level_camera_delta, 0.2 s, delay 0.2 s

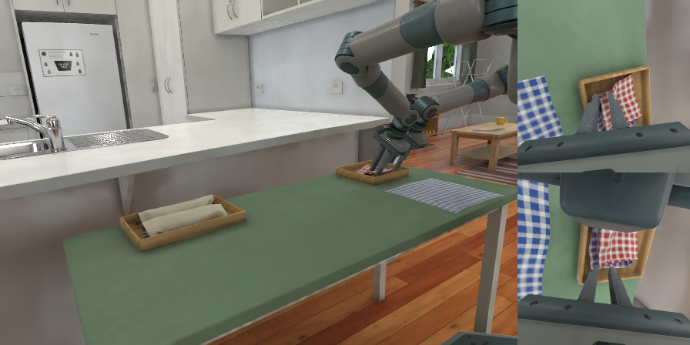R 545 357 1421, -25 88 39, -48 -47 74, 22. L 444 365 1348, -25 88 40, -47 -47 75, 21. Base. Camera 413, -1 25 97, 100 5 0

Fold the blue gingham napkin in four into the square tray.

R508475485494500496505 L507472486494500497504 B500500500
